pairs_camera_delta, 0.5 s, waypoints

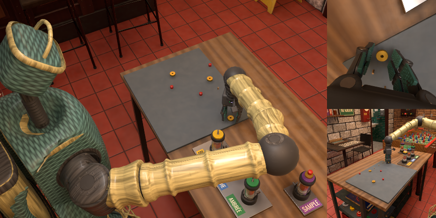R 293 29 1588, 8 65 76, -94 -21 28, 44. Base. Camera 2124, -7 -65 -76

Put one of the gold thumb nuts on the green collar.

position x=-1 y=+3 z=+4 rotation rx=+0.3 ry=-0.5 rz=+0.4 grip=-28 | base forward=+0 left=+0 turn_left=+0.0
